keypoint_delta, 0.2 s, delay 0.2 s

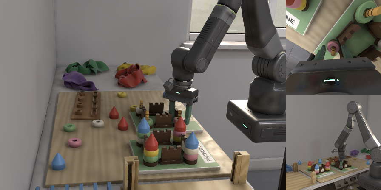R 154 467 1178, 0 100 0, -82 0 57, 52. Base. Camera 1339, 1 31 95, 100 -4 0

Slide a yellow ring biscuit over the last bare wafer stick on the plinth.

R500486500
